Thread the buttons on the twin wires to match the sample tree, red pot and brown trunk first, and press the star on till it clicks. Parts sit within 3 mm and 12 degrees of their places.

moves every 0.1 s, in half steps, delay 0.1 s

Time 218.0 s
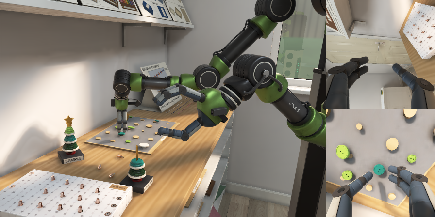C515 R459604544500600500521500402034t500474645i512525646m488525646e549541529 L503543392404513475513599503053t500535645i512465646m488465646e626563425

hold
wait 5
R502498498
hold
hold
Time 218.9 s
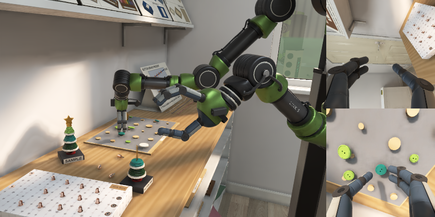C515 R459605544500600500520500402034t500474645i512525646m488525646e549541529 L503543392404513475513599503053t500535645i512465646m488465646e626563425

hold
R502504500
R502510500
R502518500500502502500
R504524500
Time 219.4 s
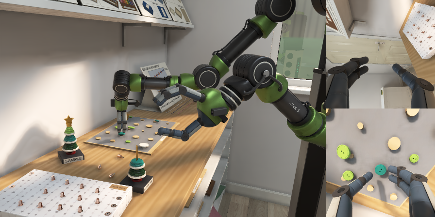C515 R459605544500600500521500402034t500474645i512525646m488525646e549541529 L503543392404513475513599503053t500535645i512465646m488465646e626563425

R504526500
R504522500
hold
hold
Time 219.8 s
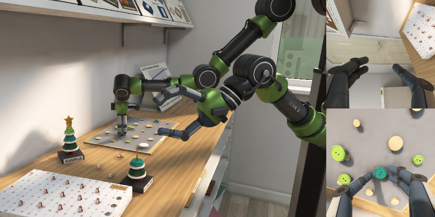C515 R459609544499600500520500402034t500474645i512525646m488525646e549541529 L503543392404513475513599503053t500535645i512465646m488465646e626563425

R502500500
Rt500503500i500497500m500497500
Rt500504500i500496500m500496500
Ri500496500m500496500
Rt500504500i500496500m500496500
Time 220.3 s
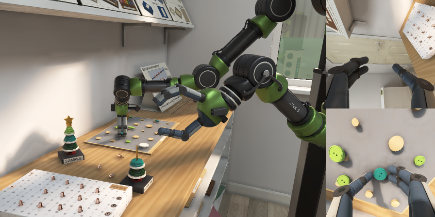C515 R459610544499600500520500402030t500476645i512523646m488523646e549541529 L503543392404513475513599503053t500535645i512465646m488465646e626563425

Rt500504500i500496500m500496500
Rt500504500i500496500m500496500
Rt500501500i500499500m500500501
Rt500506498i500495499m500496499
Rt500512496i500491497m500491497
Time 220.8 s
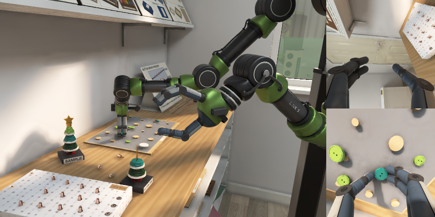C515 R459610544499600500520500402024t500479646i512520647m488520647e549541529 L503543392404513475513599503053t500535645i512465646m488465646e626563425

Rt500516493i500488495m500488495
Rt500514494i500488495
Rt500515495i500487496m500487496
Rt500514495i500486496
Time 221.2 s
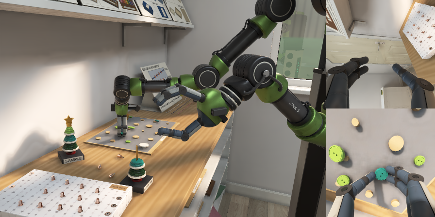C515 R459610544499600500520500402021t500481644i512519646m488519646e549541529 L503543392404513475513599503053t500535645i512465646m488465646e626563425

R502492500
R502482500
R505468488498494498500
R511456465498486498500
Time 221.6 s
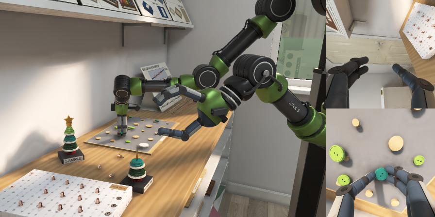C515 R459609544499600500520500402021t500481644i512519647m488519646e549541529 L503543392404513475513599503053t500535645i512465646m488465646e626563425

R517450436500474498500
R523452414500462500500
R528458398500456500500
R530462391500452500500
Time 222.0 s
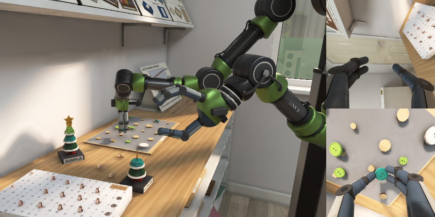C515 R461602536500600500531500405021t500481644i512519647m488519646e553545526 L503543392404513475513599503053t500535645i512465646m488465646e626563424

R531462387500452500500
R531464387500452500500
R531462387500452500500
R530462389500452500500
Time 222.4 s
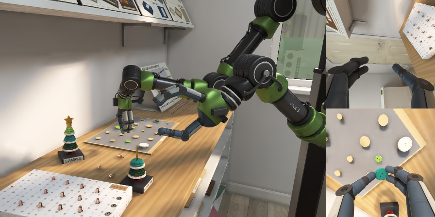C515 R466596518500600500555500417021t500481644i512519647m488519646e560549520 L503543392404513475513599503053t500535645i512465646m488465646e626563424

R530462389498450500500
R532464389498450500500
R532462389498450500500
R531462387500452500500
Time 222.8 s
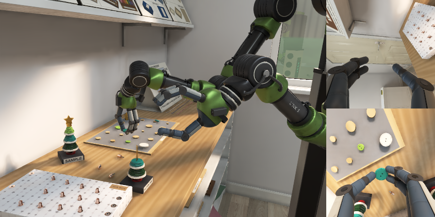C515 R470590500500600500576500435021t500481644i512519647m488519646e564551515 L503543392404513475513599503053t500535645i512465646m488465646e626563424

R529462387500452500500
R529462387500452500500
R530462389498452500500
R532462389498452500500
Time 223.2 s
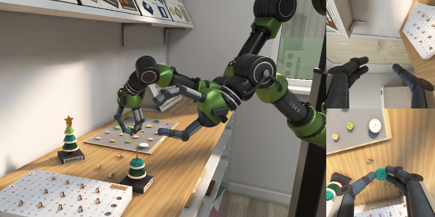C515 R475584482500600500591500458021t500481644i512519647m488519646e567551510 L503543392404513475513599503053t500535645i512465646m488465646e626563424

R532462389498452500500
R530462389500450500500
R529464387500450500500
R530466389500452500500
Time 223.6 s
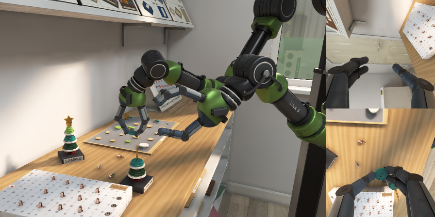C515 R480579464500600500599500483021t500481644i512519647m488519646e567549504 L503543392404513475513599503053t500535645i512465646m488465646e626563424

R530474393498454500500
R528486402498456500500
R524498418498464500500
R519508440498474500500
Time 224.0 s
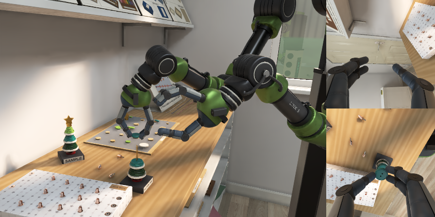C515 R484574446500600500600500510021t500481644i512519647m488519646e567547497 L503543392404513475513599503053t500535645i512465646m488465646e626563424

R511510463498484500500
hold
R504502494
hold
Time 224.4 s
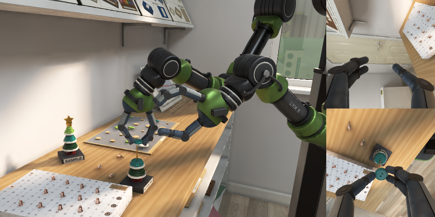C515 R486576438500600500598500522021t500481644i512519647m488519646e567545494 L503543392404513475513599503053t500535645i512465646m488465646e626563424

hold
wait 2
Rt500513496i500486495m500487495
hold
hold
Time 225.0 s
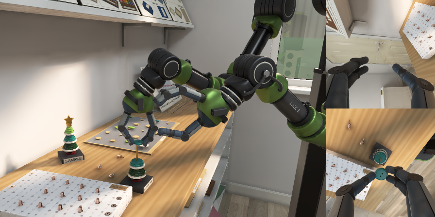C515 R486576437500600499598500522021t500481644i512519647m488519646e567546494 L503543392404513475513599503053t500535645i512465646m488465646e626563424

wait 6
R502498504
hold
hold
hold
hold
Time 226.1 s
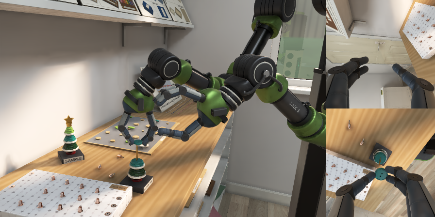C515 R486576438500600499598500522021t500480645i512518646m488518646e567546494 L503543392404513475513599503053t500535645i512465646m488465646e626563424

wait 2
R500498504500498500500
R501498508
R499498512
R499498514500498500500
R499498514500496500500
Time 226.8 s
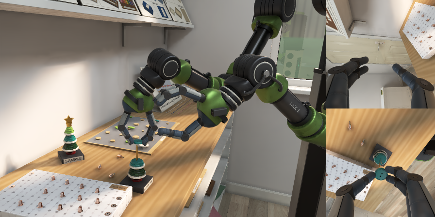C515 R486576439500600500597500523021t500480645i512518646m488518646e567546495 L503543392404513475513599503053t500535645i512465646m488465646e626563424

R499498516
R499500516500496500500
R499500516502496500500
R499502514
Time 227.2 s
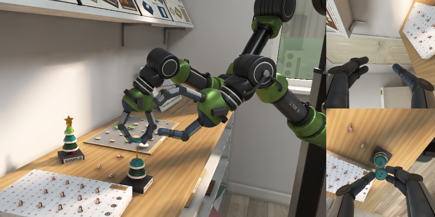C515 R485576441500600500597500525021t500480645i512518646m488518646e567546496 L503543392404513475513599503053t500535645i512465646m488465646e626563424

R499506510
R501510508
R500512504
R502512504
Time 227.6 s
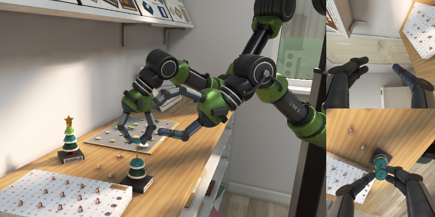C515 R485577442500600501597500526021t500480645i512518646m488518646e567547497 L503543392404513475513599503053t500535645i512465646m488465646e626563424

R502512502
R502514502
R502514502
R502512502
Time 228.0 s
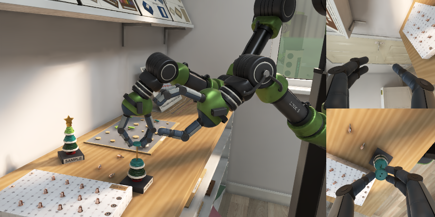C515 R485580442500600501597500526021t500480645i512518646m488518646e568547497 L503543392404513475513599503053t500535645i512465646m488465646e626563424

R502512502
hold
hold
hold
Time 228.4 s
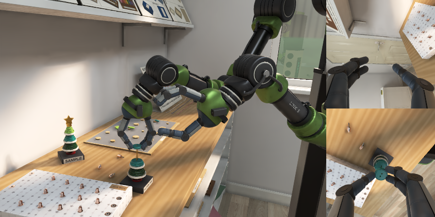C515 R485582442500600501597500526021t500480645i512518646m488518646e568548497 L503543392404513475513599503053t500535645i512465646m488465646e626563424

R502500502
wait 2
R502506502
R502518502
R502534502
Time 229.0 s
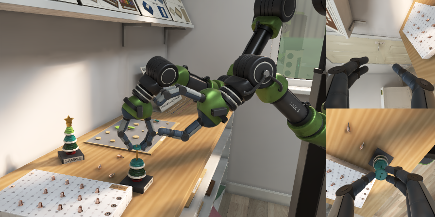C515 R485582442500600501597500526021t500480645i512518646m488518646e568548498 L503543392404513475513599503053t500535645i512465646m488465646e626563424

R502546502
R502546502
R502538502
R502522502
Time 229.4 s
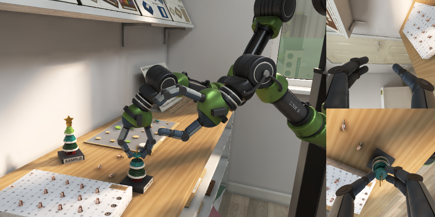C515 R485589442500600501597499526021t500480645i512518646m488518646e569548498 L503543392404513475513599503053t500535645i512465646m488465646e626563424

Rt500511496i500490496m500491497
Rt500504499i500497499m500497499
Rt500499500i500501500m500501500
Rt500498500i500502500m500502500
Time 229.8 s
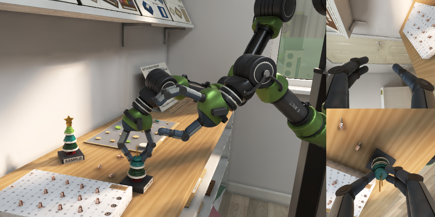C515 R485591442500600501597500526022t500479645i512518646m488518646e570549499 L503543392404513475513599503053t500535645i512465646m488465646e626563424

Rt500497500i500504500m500503500
Rt500497499i500504500m500504500
Rt500498500i500504501
Ri500503500m500503500
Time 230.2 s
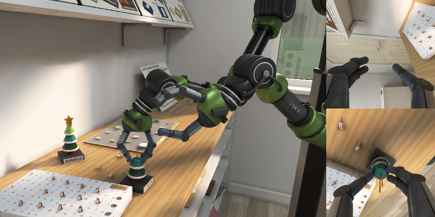C515 R485592442500600501597499526029t500475645i512522646m488521646e570549499 L503543392404513475513599503053t500535645i512465646m488465646e626563424

hold
Ri500502500m500502500
R500498502
Rt500499500
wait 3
Rt500493502i500507502m500507502
Rt500477505i500523505m500522505
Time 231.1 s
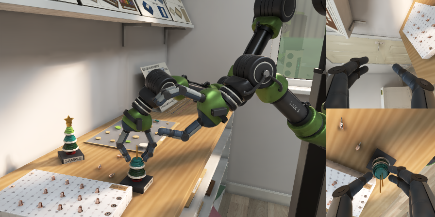C515 R485592442500600501597500526034t500474645i512525646m488525646e570549499 L503543392404513475513599503053t500535645i512465646m488465646e626563424

Rt500463503i500537503m500539503
Rt500463499i500537499m500540499
Rt500472495i500529495m500529495
Ri500516496m500515496
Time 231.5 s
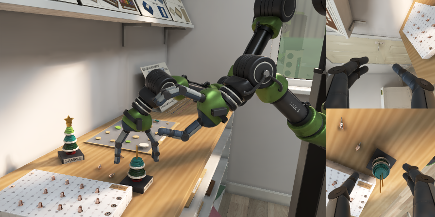C515 R485591442500600501597500526111t500436649i512563650m488564650e570549499 L503543392404513475513599503053t500535645i512465646m488465646e626563424

hold
hold
R502488502t500504500i500496500m500496500
R502472504498500500500t500510500i500491500m500491500
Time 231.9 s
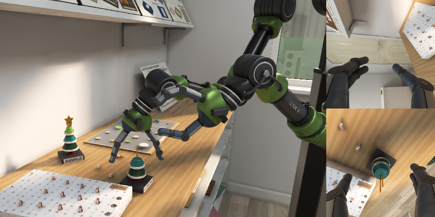C515 R485591442500600501597500526126t500426645i512573647m488574647e570549499 L503543392404513475513599503053t500535645i512465646m488465646e626563424

R502446504t500512500i500489500m500489500
R503428514498502500500t500511500i500490500m500489500
R506436548498510500500t500511500i500490500m500489500
R511458585500518500500t500511500i500490500m500489500
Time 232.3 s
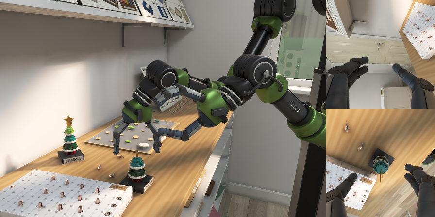C515 R485583443500600500597500525104t500439646i512561647m488560647e569548499 L503543392404513475513599503053t500535645i512465646m488465646e626563424

R513488617500524500500t500511500i500490500m500489500
R514506633500526500500t500511499i500490500m500489500
R515518637500528500500t500511494i500490497m500489496
R515524639502528500500t500512489i500489493m500489491
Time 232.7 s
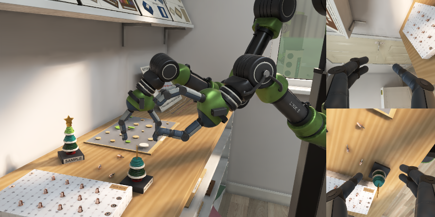C515 R486581461500600499599501513078t500453645i512548647m488547647e573553506 L503543392404513475513599503053t500535645i512465646m488465646e626563424

R517526637502530500500t500506493i500490489m500494494
R517528639502530498500t500505493i500495493m500496493
R515528637500530500500i500496494m500496494
R515528639500528500500t500503499i500499501m500498499
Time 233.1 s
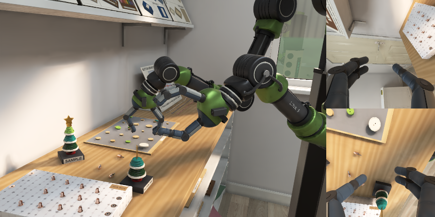C515 R489585483500600499600500496057t500463635i512537637m488537638e580558516 L503543392404513475513599503053t500535645i512465646m488465646e626563424

R515526637500528500500t500502496i500497496m500498496
R515526639502528500500t500503499i500498500m500499500
R515528637502530500500t500506498i500495499m500495499
R515528637502530500500t500503497i500496496m500496496
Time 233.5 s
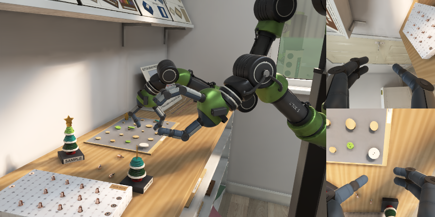C515 R491590506500600499598500481051t500466632i512534635m488534635e586561523 L503543392404513475513599503053t500535645i512465646m488465646e626563424

R515528637502530500500t500502497i500497495
R515526637502528500500t500501498
R517528637500528500500t500502499i500498498m500498498
R517528637500528500500t500506499i500499499m500499499
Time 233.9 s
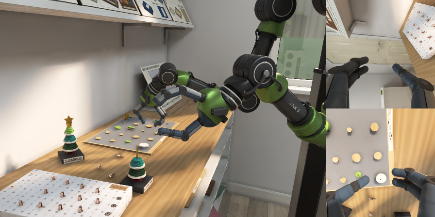C515 R493595528500600499594500465044t500469630i512530631m488530631e591563528 L503543392404513475513599503053t500535645i512465646m488465646e626563424

R515528637502530500500t500502500i500497500m500497500
R515526637502530500500t500503499i500498500m500497500
R515526637502530500500t500501500i500497500
R515526637502528500500t500503499i500499499
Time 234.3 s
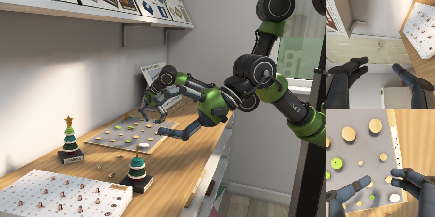C515 R494599550500600499587499450037t500473629i512527630m488527631e593563532 L503543392404513475513599503053t500535645i512465646m488465646e626563424

R515526637502528500500t500506498i500496499m500497499
R515528637502528500500t500501500i500498500m500498500
R515528637502530500500t500502500i500498500m500497499
R515526635502530502500t500501502i500498501m500497501
